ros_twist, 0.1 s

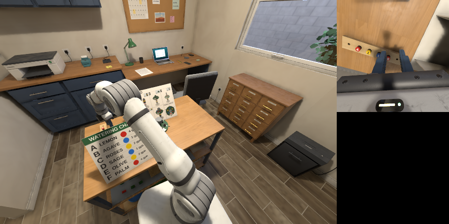R 627 312 149, 0 0 -100, -85 -53 0, 28. Base. Camera 1 120 743, 68 -27 -68, -36 -93 0

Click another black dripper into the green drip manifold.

twist: {linear: {x: 0.044, y: 0.186, z: -0.149}, angular: {x: 0.04, y: 0.01, z: 0.42}}
gripper: {position: 0.028}
cmd_vel: {linear: {x: 0.000, y: 0.000}, angular: {z: 0.00}}
